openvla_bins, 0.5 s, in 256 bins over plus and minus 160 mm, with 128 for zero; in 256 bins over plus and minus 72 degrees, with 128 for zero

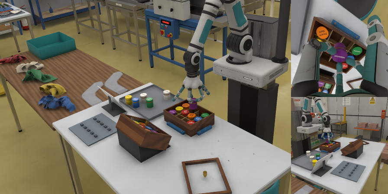R 262 16 1838, 9 87 48, 20 46 -87, 37, tips 0 -27 133, 100 -33 139, 15 22 133, -15 21 133, -101 -33 139. Base. Camera 1044, -10 -87 -48

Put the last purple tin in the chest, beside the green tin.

147 131 120 127 120 124 35 128 128 128 128 128 128 128 128 128 128 128 128 128 128 128 128 128 128
